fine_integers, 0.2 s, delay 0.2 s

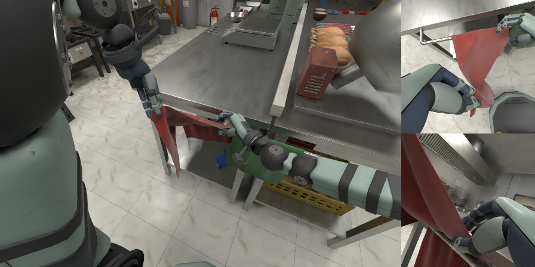R 527 158 895, 16 80 -58, 65 36 67, 22, tips 13 23 105, 17 58 105, 4 57 105, -10 56 102. L 359 246 1052, -34 -51 -79, -69 -44 58, 0, tips 12 -33 105, 17 -41 105, 2 -40 105, -10 -38 102. Camera 126 35 1298, 62 29 -73, 43 -90 0
52742,15777,89463,-10198,-24320,-13319,2226,1308,2255,10453,1738,5754,10516,362,5727,10523,-1023,5558,10232,35874,24559,105218,22250,-11097,-1004,0,1175,-3281,10521,1698,-4098,10507,222,-3953,10521,-1013,-3828,10237

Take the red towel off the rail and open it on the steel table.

52739,15760,89469,-10199,-24322,-13318,975,1217,2849,10454,1737,5034,10518,363,4937,10528,-1022,4755,10233,35868,24539,105226,22255,-11101,-1012,4,1520,-5584,9551,1622,-2716,9922,365,-3493,10248,-1012,-3900,10235
